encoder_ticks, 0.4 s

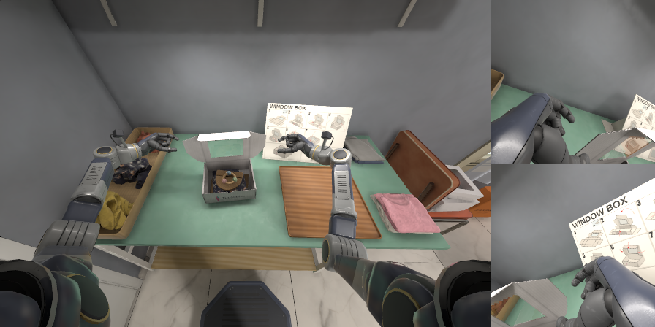R joints 19 34 -5 65 70 -62 7, 649 -152 214, 14 93 -34, 99 -15 0, 33, tips 15 14 124, 15 80 125, 6 44 74, -10 40 66, -22 39 60. L joints 50 57 -54 39 119 -62 -12, 655 308 215, 12 -93 -34, -99 -13 0, 34, tips 15 -13 124, 16 -80 125, 6 -44 74, -10 -40 66, -21 -39 60. Torso joints 627. Base. Head 0 49. Camera 110 0 706, 66 0 -75, 0 -100 0
2264,2430,1991,2790,2839,1348,2125,33,15,14,124,15,80,125,6,44,74,-10,40,66,-22,39,60,2612,2697,1428,2487,3403,1344,1913,34,15,-13,124,16,-80,125,6,-44,74,-10,-40,66,-21,-39,60,627,0,0,2048,2049,2601

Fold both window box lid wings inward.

2266,2425,1991,2800,2839,1346,2128,33,15,14,124,16,80,125,6,43,74,-10,40,65,-21,39,60,2621,2693,1426,2503,3400,1347,1920,34,15,-13,124,16,-80,125,6,-44,74,-10,-40,66,-21,-39,59,627,15,0,2068,2048,2602
